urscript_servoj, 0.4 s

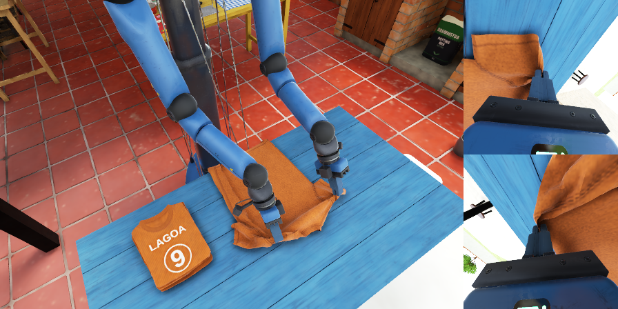R joints -15 18 64 -11 -48 -55, 651 -100 855, 57 0 -82, -79 26 -55, 3. L joints -6 12 72 -5 -50 -67, 631 171 855, 57 0 -82, 79 25 55, 2. Torso joints 789. Base. Camera 869 -331 1676, -56 27 -79, 51 86 -7
servoj([-0.2560, 0.3172, 1.1120, -0.1987, -0.8452, -0.9599]) # right
rq_move(246) # right
servoj([-0.1052, 0.2130, 1.2622, -0.0806, -0.8689, -1.1748]) # left
rq_move(249) # left
set_torso([0.789])
set_base([0.000, 0.000, 0.0000])

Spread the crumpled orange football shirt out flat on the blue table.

servoj([-0.2601, 0.2967, 1.1409, -0.2009, -0.8537, -0.9559]) # right
rq_move(254) # right
servoj([-0.1073, 0.1916, 1.2891, -0.0820, -0.8750, -1.1720]) # left
rq_move(250) # left
set_base([0.007, 0.000, 0.0000])
